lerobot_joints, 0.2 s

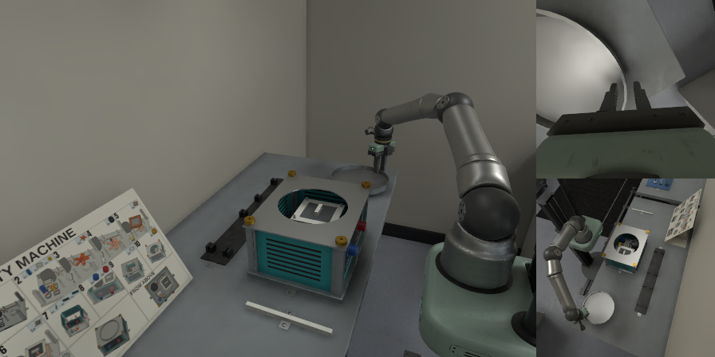R joints 79 64 36 60 -35 66 -12, 358 -598 38, 0 0 -100, -54 -84 0, 28. Torso joints 510. Base. Camera 181 789 671, 41 -80 -44, -90 -44 -5
{"j1.pos": 78.6, "j2.pos": 63.9, "j3.pos": 35.8, "j4.pos": 59.9, "j5.pos": -35.0, "j6.pos": 66.1, "j7.pos": -12.1, "grip.pos": 26, "t1.pos": 510.0, "forward.pos": 0.0, "left.pos": 0.0, "turn_left.pos": 0.0}

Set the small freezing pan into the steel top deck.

{"j1.pos": 78.5, "j2.pos": 64.2, "j3.pos": 35.6, "j4.pos": 60.1, "j5.pos": -35.1, "j6.pos": 65.5, "j7.pos": -12.1, "grip.pos": 26, "t1.pos": 510.1, "forward.pos": 0.0, "left.pos": 0.2, "turn_left.pos": 0.0}
